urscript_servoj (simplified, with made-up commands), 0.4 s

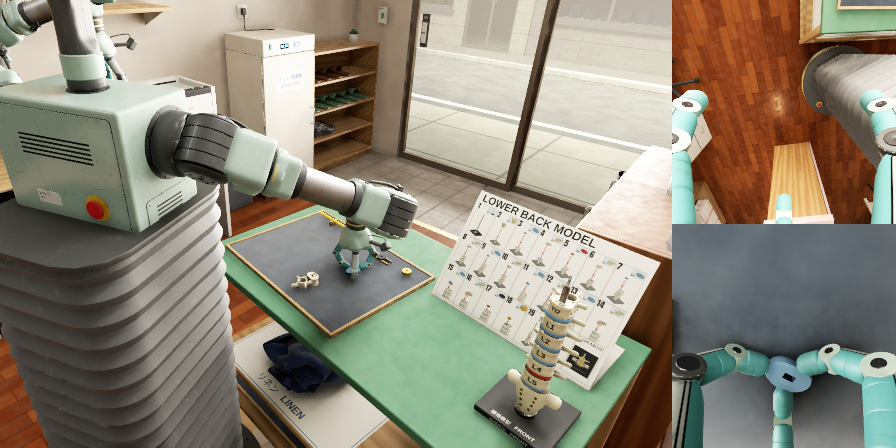R joints 48 54 -72 90 91 -88 -76, 456 -362 10, 0 0 -100, -74 67 0, 28, tips 0 -23 132, 19 10 133, -19 10 133. L joints 113 61 -75 123 -119 146 -79, 344 294 454, 0 0 -100, 0 -100 0, 142, tips 0 82 147, 71 -41 147, -71 -41 147. Torso joints 445. Base. Camera -592 -663 778, 82 28 -49, 34 -94 3
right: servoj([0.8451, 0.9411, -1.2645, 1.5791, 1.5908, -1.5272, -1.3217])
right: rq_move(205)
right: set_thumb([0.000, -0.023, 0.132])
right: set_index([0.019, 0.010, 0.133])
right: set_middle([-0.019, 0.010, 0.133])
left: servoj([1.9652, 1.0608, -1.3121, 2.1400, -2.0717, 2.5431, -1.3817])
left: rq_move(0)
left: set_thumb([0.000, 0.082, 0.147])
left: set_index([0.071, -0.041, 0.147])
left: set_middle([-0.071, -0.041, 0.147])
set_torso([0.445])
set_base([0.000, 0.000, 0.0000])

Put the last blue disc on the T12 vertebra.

right: servoj([0.8799, 0.9743, -1.2650, 1.6381, 1.6364, -1.5772, -1.2602])
right: rq_move(233)
right: set_thumb([0.000, -0.018, 0.129])
right: set_index([0.009, 0.005, 0.127])
right: set_middle([-0.009, 0.006, 0.127])
set_base([0.000, 0.000, -0.0004])
